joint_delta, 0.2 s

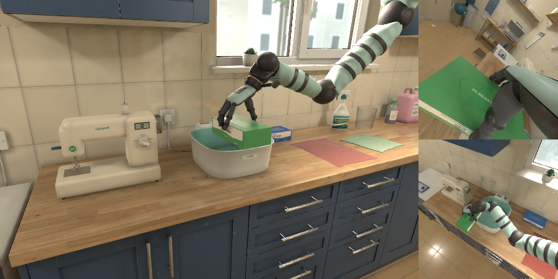R joints -20 36 84 -58 -80 42, 552 311 255, 3 -4 -100, 79 61 0, 96, tips 16 -19 119, 26 108 124, 5 101 126, -16 102 122, -39 96 106. Torso joints 494. Base. Camera 471 1216 500, 19 -93 -32, -98 -20 0

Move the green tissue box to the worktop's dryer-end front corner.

R500501499498500502497t500506501i501495502m500495501r499498500l500500500 B553537502
